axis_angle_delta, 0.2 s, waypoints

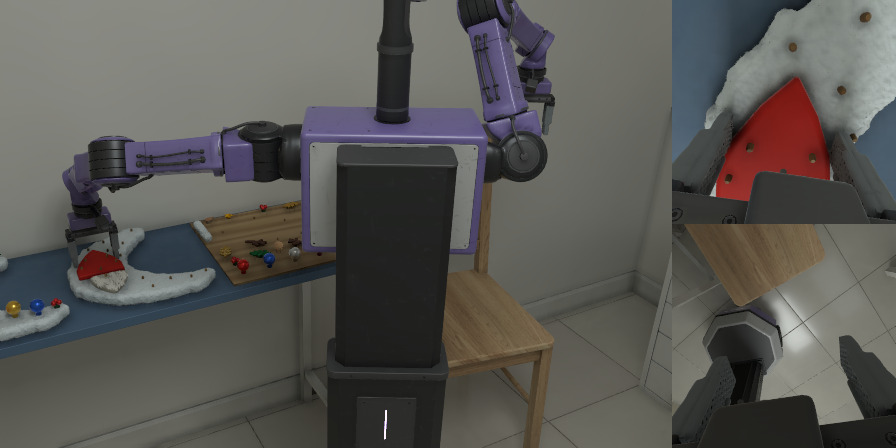R 451 -349 343, 0 0 -100, 0 -100 0, 94. L 300 702 46, 0 0 -100, 47 -88 0, 87. Base. Camera -1256 80 927, 89 2 -45, 2 -100 1

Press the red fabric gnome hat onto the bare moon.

right position: 0.0 0.0 0.0
left position: 0.0 0.0 -1.3; rotation: 0.31 -0.07 0.95 0.1; gripper: 7.7
